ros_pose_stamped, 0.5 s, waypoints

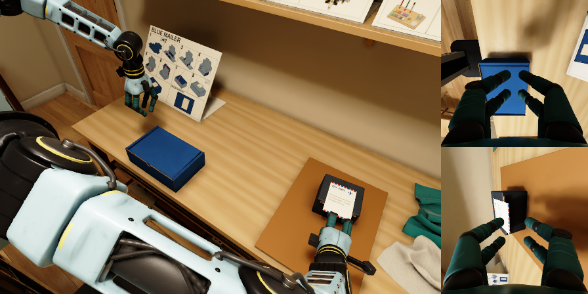R 496 -556 101, 86 10 -50, -49 -6 -87, 32, tips 18 -24 131, 19 24 131, -19 24 131, -19 -24 131. L 483 133 184, 0 0 -100, 100 -3 0, 12, tips 19 14 131, 19 -14 131, -19 -14 131, -19 14 131. Base. Camera 50 -493 743, 57 40 -72, 58 -81 2
right_pose: {position: {x: 0.4962, y: -0.5561, z: 0.1009}, orientation: {x: -0.645, y: 0.576, z: -0.336, w: 0.373}}
right_gripper: {position: 0.0316}
right_thumb: {thumb_x: 0.0185, thumb_y: -0.0238, thumb_z: 0.1311}
right_index: {index_x: 0.0186, index_y: 0.0240, index_z: 0.1311}
right_middle: {middle_x: -0.0186, middle_y: 0.0239, middle_z: 0.1309}
right_ring: {ring_x: -0.0186, ring_y: -0.0239, ring_z: 0.1308}
left_pose: {position: {x: 0.4833, y: 0.1326, z: 0.1840}, orientation: {x: -0.716, y: -0.698, z: -0.001, w: 0.000}}
left_gripper: {position: 0.0118}
left_thumb: {thumb_x: 0.0186, thumb_y: 0.0143, thumb_z: 0.1310}
left_index: {index_x: 0.0186, index_y: -0.0136, index_z: 0.1311}
left_middle: {middle_x: -0.0186, middle_y: -0.0139, middle_z: 0.1310}
left_ring: {ring_x: -0.0186, ring_y: 0.0138, ring_z: 0.1310}
base: {forward: 0.0000, left: 0.0000, turn_left: 0.000}

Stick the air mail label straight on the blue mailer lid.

right_pose: {position: {x: 0.5426, y: -0.5524, z: 0.0943}, orientation: {x: -0.645, y: 0.578, z: -0.331, w: 0.376}}
right_gripper: {position: 0.0313}
right_thumb: {thumb_x: 0.0185, thumb_y: -0.0240, thumb_z: 0.1316}
right_index: {index_x: 0.0186, index_y: 0.0243, index_z: 0.1305}
right_middle: {middle_x: -0.0186, middle_y: 0.0238, middle_z: 0.1307}
right_ring: {ring_x: -0.0186, ring_y: -0.0238, ring_z: 0.1306}
left_pose: {position: {x: 0.4843, y: 0.1325, z: 0.1839}, orientation: {x: -0.716, y: -0.698, z: -0.001, w: 0.000}}
left_gripper: {position: 0.0119}
left_thumb: {thumb_x: 0.0186, thumb_y: 0.0138, thumb_z: 0.1316}
left_index: {index_x: 0.0186, index_y: -0.0138, index_z: 0.1316}
left_middle: {middle_x: -0.0186, middle_y: -0.0137, middle_z: 0.1316}
left_ring: {ring_x: -0.0186, ring_y: 0.0138, ring_z: 0.1315}
base: {forward: 0.0003, left: 0.0000, turn_left: 0.000}
